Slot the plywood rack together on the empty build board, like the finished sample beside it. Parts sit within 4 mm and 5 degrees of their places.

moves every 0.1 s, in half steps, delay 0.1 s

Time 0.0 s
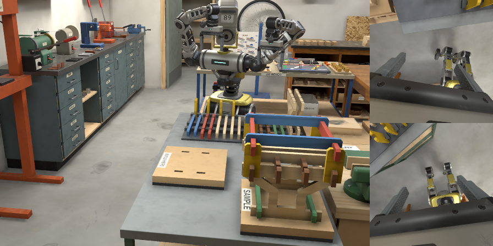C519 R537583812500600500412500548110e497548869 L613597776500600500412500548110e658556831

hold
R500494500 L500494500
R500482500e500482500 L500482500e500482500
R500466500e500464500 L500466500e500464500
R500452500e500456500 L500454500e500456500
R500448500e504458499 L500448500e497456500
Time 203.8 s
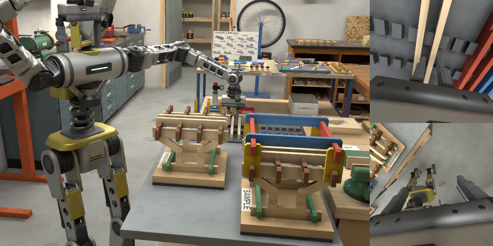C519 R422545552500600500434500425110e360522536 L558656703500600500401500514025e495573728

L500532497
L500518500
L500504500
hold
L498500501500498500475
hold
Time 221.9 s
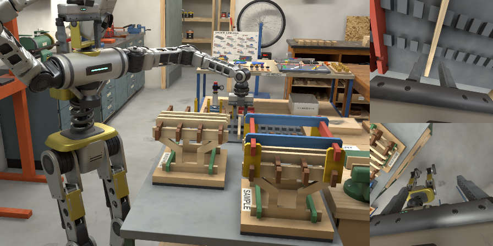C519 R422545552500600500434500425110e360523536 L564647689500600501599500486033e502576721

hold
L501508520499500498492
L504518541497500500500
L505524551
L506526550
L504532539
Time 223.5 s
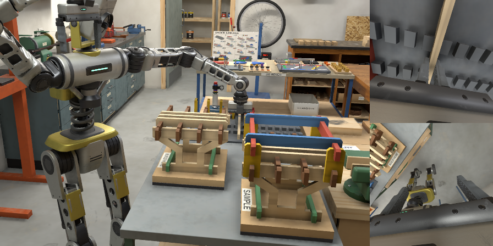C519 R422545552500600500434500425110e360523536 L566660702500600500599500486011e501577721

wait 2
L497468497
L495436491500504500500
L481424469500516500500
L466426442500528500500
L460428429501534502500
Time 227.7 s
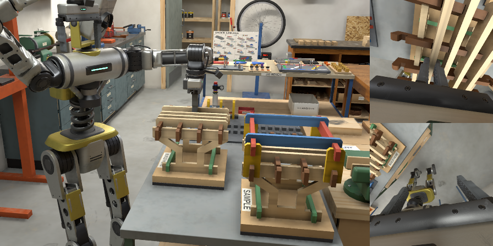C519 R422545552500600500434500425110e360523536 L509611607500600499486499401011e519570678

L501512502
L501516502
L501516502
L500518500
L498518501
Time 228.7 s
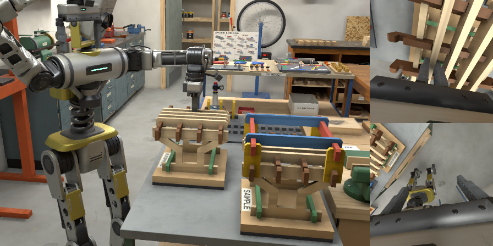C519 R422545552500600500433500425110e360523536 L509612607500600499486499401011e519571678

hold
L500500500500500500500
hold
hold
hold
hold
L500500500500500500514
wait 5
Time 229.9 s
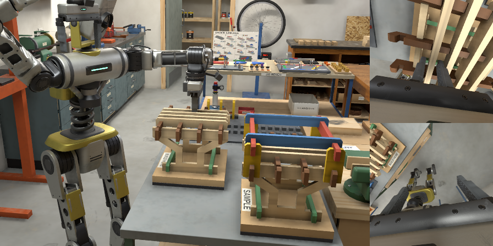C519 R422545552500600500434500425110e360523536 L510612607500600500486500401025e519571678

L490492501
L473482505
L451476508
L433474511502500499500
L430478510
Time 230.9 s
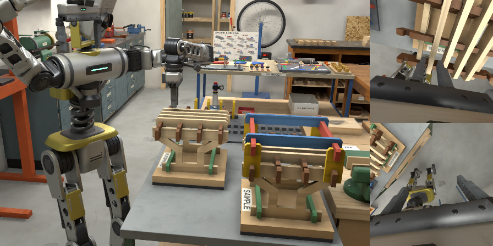C519 R422545552500600500434500425110e360523536 L490605610501600500486500401025e519567674

L503500500500500500475
hold
L500500500
hold
L500504500
L500510500
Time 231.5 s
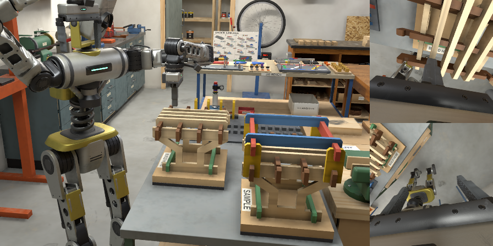C519 R422545552500600500434500425110e360523536 L491605610501600500486500401000e519567674

L500512500
L500512500
L500512500
L499512498
L500506500
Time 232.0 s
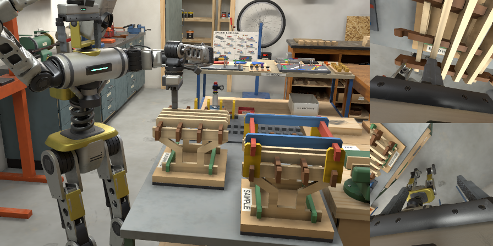C519 R422545552500600500434500425110e360523536 L491608610501600500486500401000e519569674

L500498500
L500480500
L500458500e497470497
L500460500e497468500
L500480500e498482501
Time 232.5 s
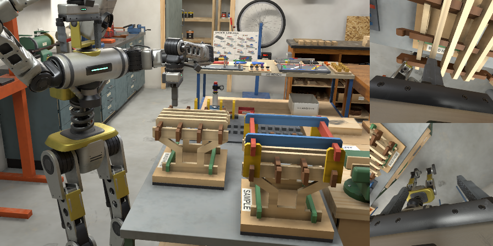C519 R422545552500600500433500425110e360523536 L491604610501600500486500401000e519566674

hold
hold
hold
L517506525500490500533
L539512554500482500500
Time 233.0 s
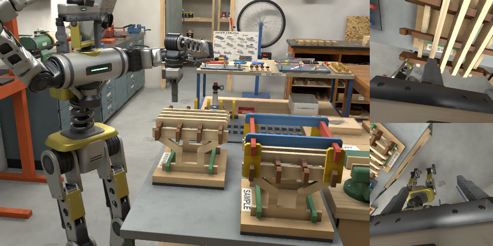C519 R422545552500600500434500425110e360523536 L491601611501600500487500401002e519564674

L554516575500476500500
L559518584500472500500
L562518587500470500500
L562520590500470500500
L559520592500470500500
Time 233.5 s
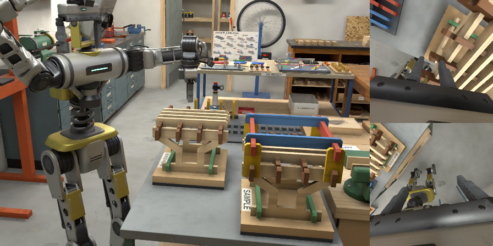C519 R422545552500600500434500425110e360523536 L508606635500600500515500401033e512570704

L554520593500470500500
L548520596502470499500
L541520599502468499500
L538520602500468500500
L535522602501468502500
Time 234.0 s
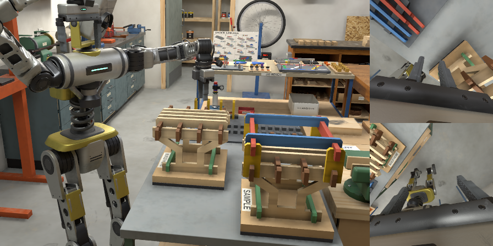C519 R422545552500600500434500425110e360523536 L521612661500600500543500410033e496572727

L531522603501468502500e434502555
L525522605502468499500e431504549
L516520605502468499500e429504543
L509520606500466500500e429500537
L503522608500466500500e428502533
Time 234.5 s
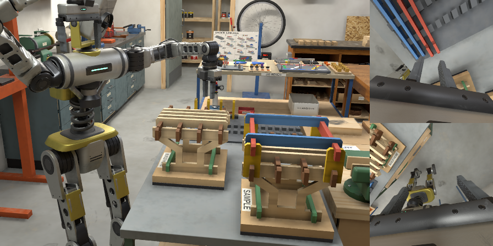C519 R422544552500600500434500425110e360523536 L527618690500600500569500427033e476572740

L501522608500468500500
L496520609500468500500
L492520607502468499500
L484520607502470499500e442504513
L478520606500470500500e443506510
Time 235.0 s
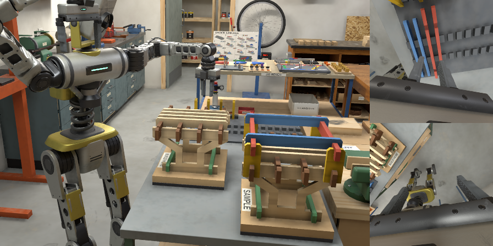C519 R422545552500600500433500425110e360523536 L527623717500600500586500449033e462572745

L472520606500470500500e446504507
L470518603500470500500e451500505
L467518603501470502500e459502504
L467518600503472500500e465506499
L473516582502476499500
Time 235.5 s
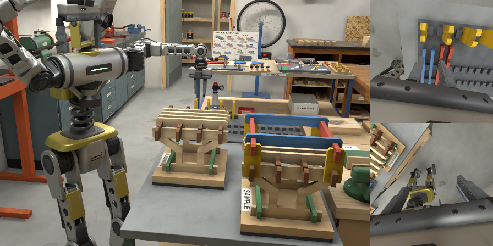C519 R422544552500600500434500425110e360523536 L518629748500600500597500478033e446573747

L480512562500482500500
L489506533
L496502511
hold
hold
L502520499502498499492
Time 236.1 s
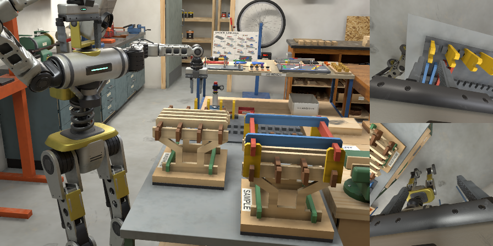C519 R422545552500600500434500425110e360523536 L515631757500600499599500485033e444574747

L500540497
L500544497
L500540500
L500536500
L500532500
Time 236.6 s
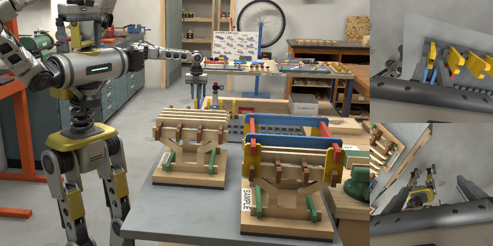C519 R422545552500600500434500425110e360523536 L515641757500600500599500486025e444576747

L502530499
L500528500
L500518500
hold
hold
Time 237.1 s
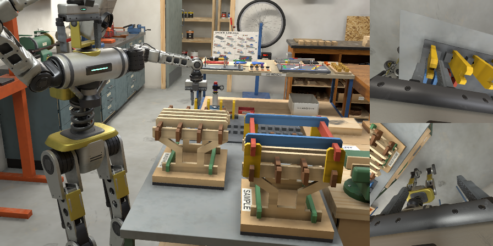C519 R422545552500600500434500425110e360523536 L515647757500600500599500486025e445578747

L500500500500500500475
hold
hold
hold
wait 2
L500468497
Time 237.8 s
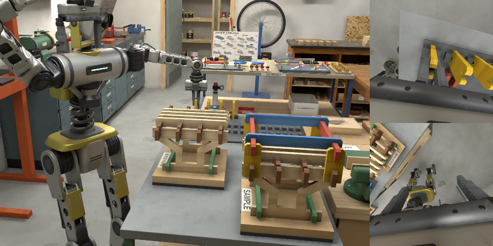C519 R422545552500600500434500425110e360523536 L515647757500600500599500486012e445578747

L502440490500502500500e493484501
L503436458500510500500e493486501
L506448421500518500500
L507458404501522502500
L507462398500524500500
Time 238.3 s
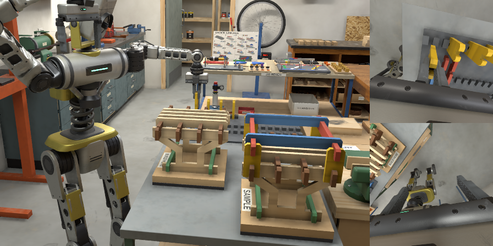C519 R422545552500600500434500425110e360523536 L516634745500600501597500477012e444574747

L507462398498524501500
L507460398498522501500e534498500
L510460399498522501500e543502500
L510462399500524500500
L509462400500524500500
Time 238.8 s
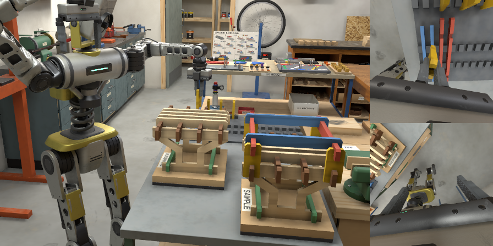C519 R422544552500600500434500425110e360522536 L518623717500600501590500456012e454572747

L509462400498522501500
L507460398497522500500
L507462398499524498500
L509462400500524500500e589504468
L509462400498522501500e595506457
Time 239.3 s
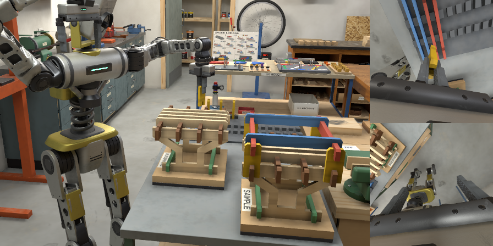C519 R422545552500600500433500425110e360522536 L520613692501600500579500439012e470571743

L510460399498522501500
L509460400500524500500
L507462398500524500500
L509462400500522500500
L509462400500522500500
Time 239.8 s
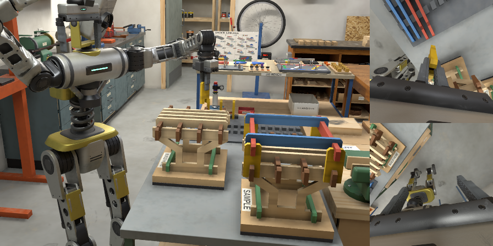C519 R422545552500600500434500425110e360522536 L522602664500600501564500423012e496571727

L507462398499524498500
L509462397499524498500
L509466397500524500500e546468407
L508474396498524501500e533454410
L508482393497524500500e522446415
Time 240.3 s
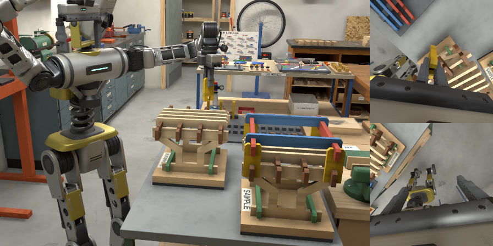C519 R422545552500600500434500425110e360523536 L524591634500600501543501410012e515564696

L508488393499524498500e515448410
L511490393499524498500e510458404
L511494393500526500500
L509496391500526500500
L509500391499526498500
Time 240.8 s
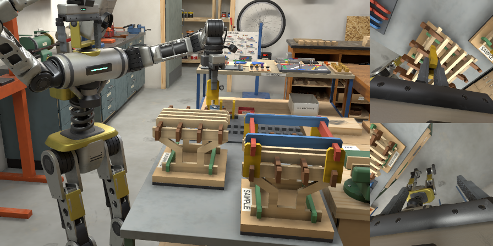C519 R422545552500600500434500425110e360523536 L526588604500600501521501402012e517554669

L509502391497526500500
L509504391497524500500
L509504394499524498500
L510506404500522500500
L509508413500520500500
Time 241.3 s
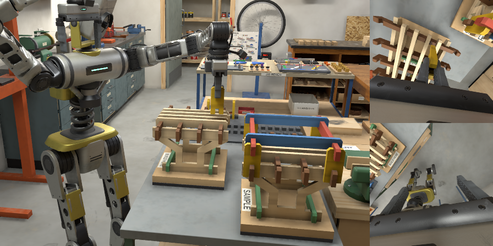C519 R422545552500600500434500425110e360523536 L528588575500600500498500400012e508553639

L508514427499518498500
L507526447499514498500
L505530466500508500500
L503518485
hold
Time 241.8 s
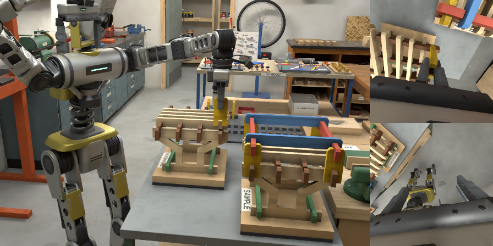C519 R422545552500600500434500425110e360523536 L529593560500600501486501401012e496555621

L501500502
hold
hold
L498502501499500498500
L498504501497500497500
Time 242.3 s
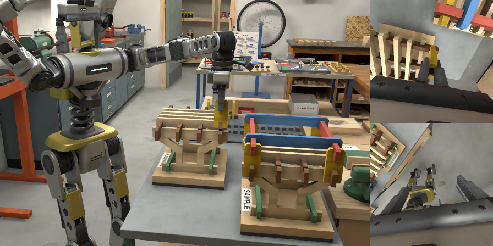C519 R422545552500600500434500425110e360523536 L529593560500600500486500401012e496555622

L498504501499500496500
L498504501
L497504500499500496500
L498506501
L501506502
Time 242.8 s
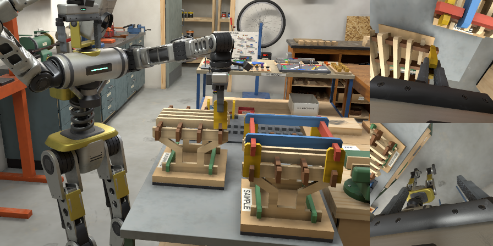C519 R422545552500600500434500425110e360523536 L528594560504600499486500401012e500555626

L500508500
L499510498
L500510500499500498500
L501510502
L501510502e504496505
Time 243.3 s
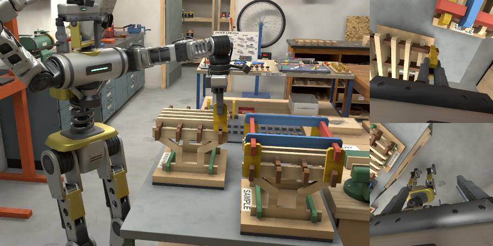C519 R422545552500600500434500425110e360523536 L528597560505600499486499401012e502557627

L502514499
L502514499
L500516500
L501516502
L503516500
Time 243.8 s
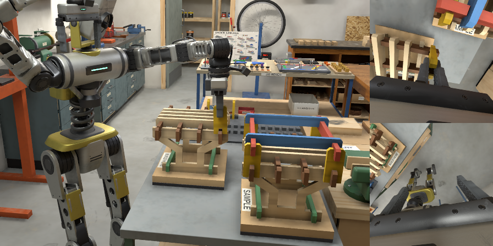C519 R422545552500600500434500425110e360523536 L528599560505600498486499401012e503557628

L503516500
L502516499
L502516499
L503520500
L503522500
